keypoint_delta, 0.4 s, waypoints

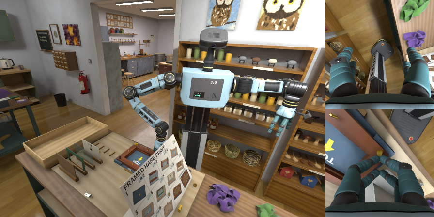R 12 722 797, 0 100 1, 97 0 23, 0, tips 18 -7 130, 19 7 130, -19 6 130, -19 -7 130. L 628 413 681, 0 100 0, -82 0 -58, 112, tips 19 66 131, 19 -66 131, -19 -66 131, -19 66 131. Base. Camera 787, 2 42 91, 100 -4 0

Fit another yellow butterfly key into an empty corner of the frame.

R453348484487500495513500501t500492501i500508501m500509501r500492501 L500499501499501499499501499 B500500500
